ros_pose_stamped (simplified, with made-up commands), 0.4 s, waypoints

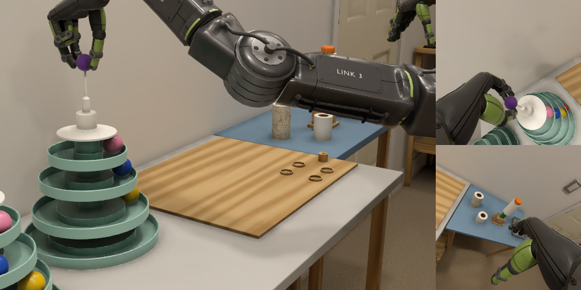R 476 -318 295, 0 0 -100, 100 0 0, 96, tips 15 -12 123, 21 106 124, 4 106 125, -13 107 122, -28 104 102. L 522 594 337, 1 -1 -100, -95 -30 0, 22, tips 15 -27 124, 24 -65 126, 6 -64 125, -10 -43 56, -22 -42 51. Base. Camera -483 1141 543, 73 -62 -30, -65 -76 1
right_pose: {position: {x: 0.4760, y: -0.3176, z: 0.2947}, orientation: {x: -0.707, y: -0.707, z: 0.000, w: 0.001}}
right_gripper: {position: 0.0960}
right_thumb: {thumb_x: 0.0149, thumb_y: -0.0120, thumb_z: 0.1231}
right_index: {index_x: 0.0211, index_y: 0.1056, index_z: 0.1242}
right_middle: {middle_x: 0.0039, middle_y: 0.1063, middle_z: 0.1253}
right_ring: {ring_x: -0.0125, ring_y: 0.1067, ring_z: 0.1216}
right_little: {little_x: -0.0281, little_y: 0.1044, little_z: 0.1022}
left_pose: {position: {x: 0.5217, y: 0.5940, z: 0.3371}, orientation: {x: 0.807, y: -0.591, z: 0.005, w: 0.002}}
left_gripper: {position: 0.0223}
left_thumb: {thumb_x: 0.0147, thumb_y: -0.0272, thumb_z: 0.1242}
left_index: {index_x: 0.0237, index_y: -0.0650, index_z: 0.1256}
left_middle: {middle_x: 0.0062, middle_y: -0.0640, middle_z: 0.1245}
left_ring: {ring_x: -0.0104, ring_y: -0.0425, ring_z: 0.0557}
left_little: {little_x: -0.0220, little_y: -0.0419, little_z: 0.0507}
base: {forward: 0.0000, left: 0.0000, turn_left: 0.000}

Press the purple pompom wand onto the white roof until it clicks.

right_pose: {position: {x: 0.4776, y: -0.3163, z: 0.2942}, orientation: {x: -0.707, y: -0.707, z: 0.000, w: 0.001}}
left_pose: {position: {x: 0.5235, y: 0.5965, z: 0.3243}, orientation: {x: 0.808, y: -0.590, z: 0.001, w: 0.005}}
left_gripper: {position: 0.0205}
left_thumb: {thumb_x: 0.0147, thumb_y: -0.0261, thumb_z: 0.1241}
left_index: {index_x: 0.0237, index_y: -0.0659, index_z: 0.1255}
left_middle: {middle_x: 0.0061, middle_y: -0.0649, middle_z: 0.1245}
left_ring: {ring_x: -0.0107, ring_y: -0.0428, ring_z: 0.0555}
left_little: {little_x: -0.0216, little_y: -0.0419, little_z: 0.0506}
base: {forward: 0.0001, left: 0.0000, turn_left: 0.000}
